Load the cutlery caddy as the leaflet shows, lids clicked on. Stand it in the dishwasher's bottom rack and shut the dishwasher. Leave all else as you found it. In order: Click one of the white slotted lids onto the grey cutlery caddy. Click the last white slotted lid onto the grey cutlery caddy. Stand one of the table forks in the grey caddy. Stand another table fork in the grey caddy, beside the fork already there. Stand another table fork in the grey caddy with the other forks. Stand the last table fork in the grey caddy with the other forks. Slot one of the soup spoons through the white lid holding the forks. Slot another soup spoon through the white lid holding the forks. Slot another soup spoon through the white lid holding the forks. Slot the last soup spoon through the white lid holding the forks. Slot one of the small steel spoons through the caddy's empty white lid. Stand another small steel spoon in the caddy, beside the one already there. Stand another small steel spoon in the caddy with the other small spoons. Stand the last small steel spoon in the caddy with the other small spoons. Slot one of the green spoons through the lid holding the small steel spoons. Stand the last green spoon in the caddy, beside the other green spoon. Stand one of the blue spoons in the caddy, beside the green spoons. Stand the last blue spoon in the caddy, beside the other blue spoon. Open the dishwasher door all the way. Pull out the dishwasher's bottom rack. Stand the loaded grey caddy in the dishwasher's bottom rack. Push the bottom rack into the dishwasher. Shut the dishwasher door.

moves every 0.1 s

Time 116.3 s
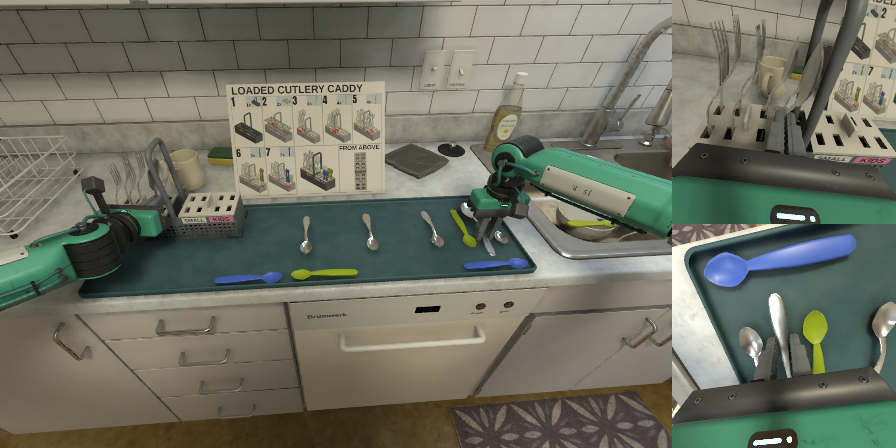C541 R587632387500600500400500493016e633567306 L397608392499526597600504500002e344573266 E497541

L500499499500500500509
hold
L501499499
R500499499500500500494
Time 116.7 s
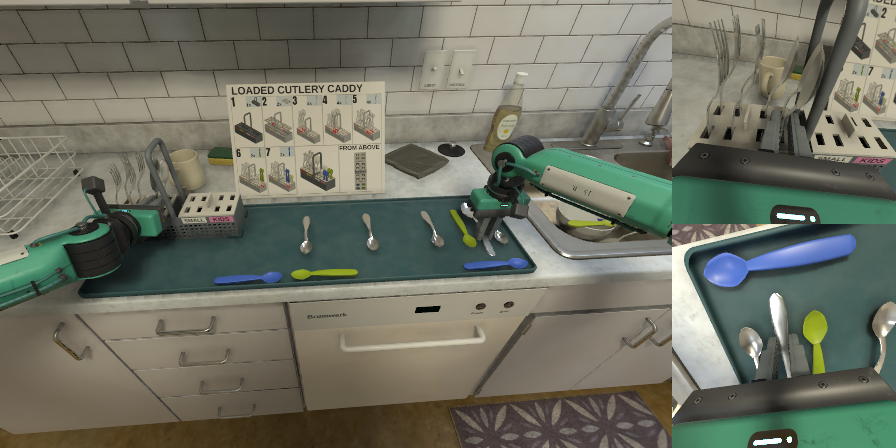C541 R587632387500600500400500493013e633567306 L397608392499526597600504500011e344573266 E497541

hold
R500499499500500500494 L501499499
hold
hold
L500499499
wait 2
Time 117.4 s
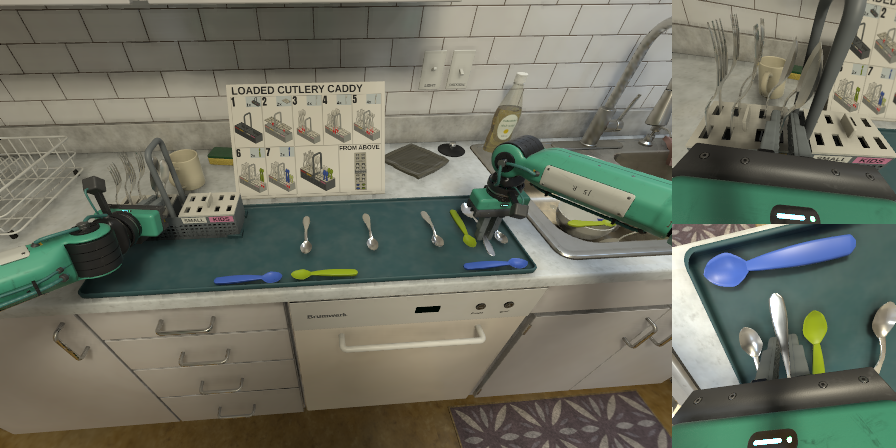C541 R587632387500600500400500493013e633567306 L397608392499526597600504500011e344573266 E497541

R500492499 L500497495
R499485499 L500495489
R493475498500504500500 L500491478
R483470497500509500500 L501488469501500501500
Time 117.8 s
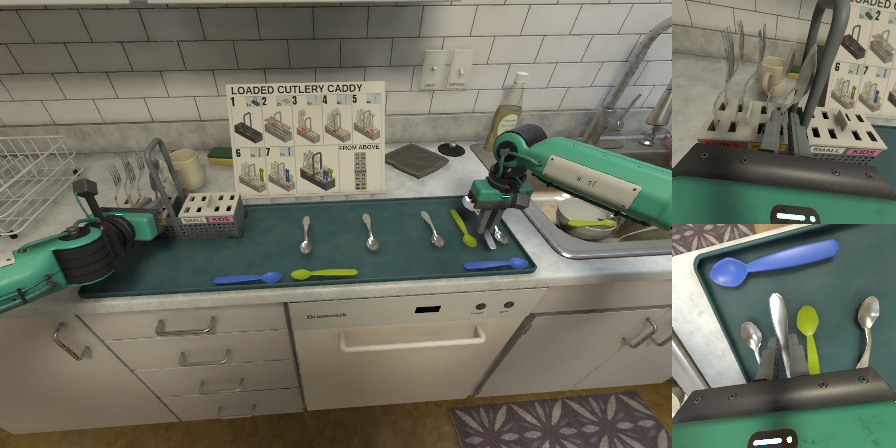C541 R585624386500600500400500498013e633565306 L397605386498526597600504500011e342572262 E497541

R466468496500518500500 L508486466502502505500
R451470495499526501500 L515486469504504510503
R444471495498531501500e475488524 L524488479506506516500
R442472495499531501500 L532490488508507521500
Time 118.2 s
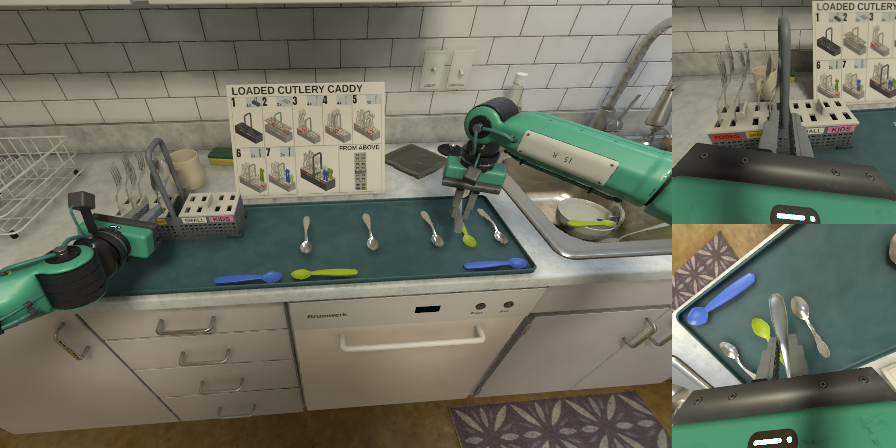C541 R564612385499600498407500536013e626560313 L405600375501519598597522495014e340570256 E497541

R442472495499532501500 L536489491509509523500
R442472494499532501500 L537489490509509523503
R442473494499532501500 L536489490509509523500
R440476494499533501500 L537490490509509523500e506500518
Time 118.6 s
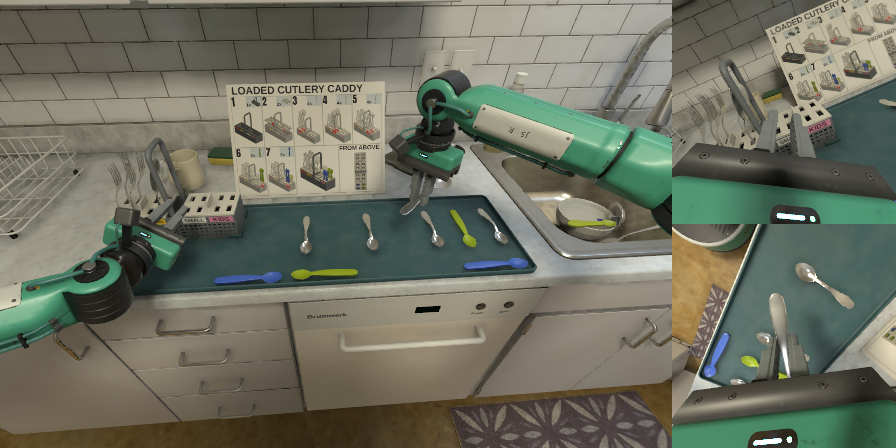C541 R539601383497600498433500575013e613556322 L421596372510508599582555487017e342572262 E497541

R440479495499533502500 L536490490509509523500
R440482495500533502500 L537490490509509523504
R440485494500534502500e458490517 L537491490509509523500
R438487494500535502500e455487515 L538491490509509523500
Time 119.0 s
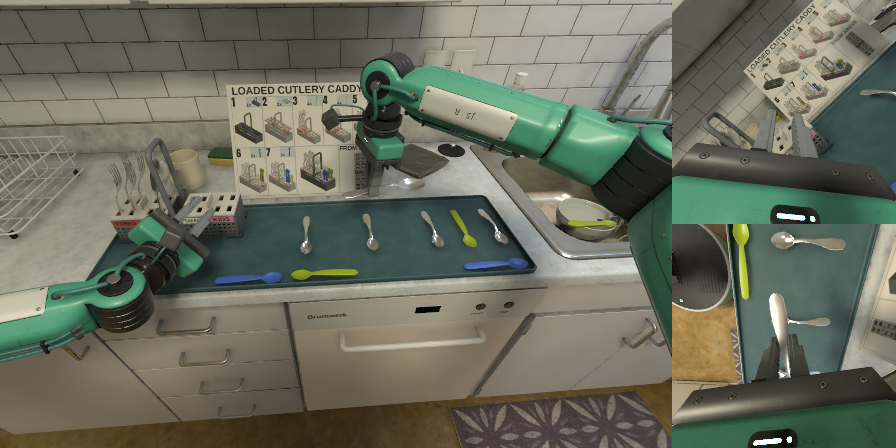C541 R513594381494600499477500597013e596551330 L437593368521501598556581487021e345572269 E497541

R438489495501534502500e452490514 L537491489509509523500
R437492495501534501500 L537491489509509523503
R437494495501535502500 L537491490509509523500
R438495495501535502500 L537492491508509522500
